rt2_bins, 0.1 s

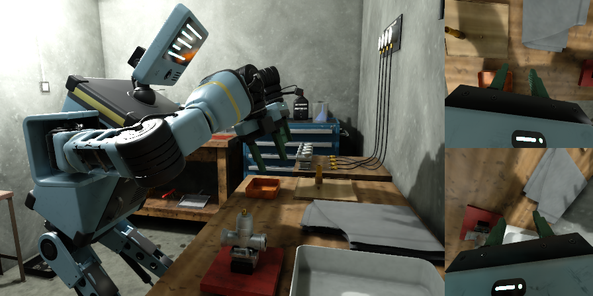R 550 -100 204, 32 10 -94, 69 66 30, 56. L 558 161 222, 32 -6 -94, -18 -98 0, 44. Base. Camera 657 -837 376, -30 94 -18, 95 30 -3

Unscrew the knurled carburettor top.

0 128 128 128 128 128 128 124 128 128 128 128 128 128 154 126 116 125
